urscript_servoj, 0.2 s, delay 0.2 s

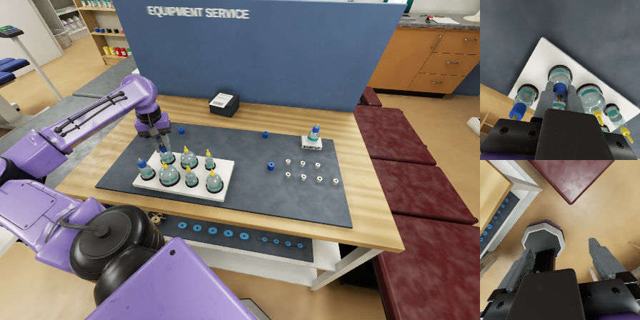R joints 136 73 67 120 -23 -128 96, 401 -301 212, 0 0 -100, -8 -100 0, 94. L joints 90 115 96 111 -48 -118 90, 302 575 101, 0 0 -100, 82 -58 0, 23. Torso joints 695. Base. Head 41 48. Camera 110 52 570, 51 44 -74, 65 -76 0
servoj([2.3729, 1.2743, 1.1613, 2.0881, -0.4050, -2.2263, 1.6736]) # right
rq_move(0) # right
servoj([1.5718, 2.0155, 1.6831, 1.9392, -0.8373, -2.0592, 1.5727]) # left
rq_move(193) # left
set_torso([0.695])
set_base([0.000, 0.000, 0.0000])
set_head([0.7123, 0.8326])

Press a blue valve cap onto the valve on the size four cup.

servoj([2.3729, 1.2713, 1.1615, 2.0869, -0.4047, -2.2255, 1.6744]) # right
servoj([1.5650, 2.0090, 1.7065, 1.9296, -0.8122, -2.0858, 1.5857]) # left
rq_move(255) # left
set_base([0.000, 0.000, 0.0001])
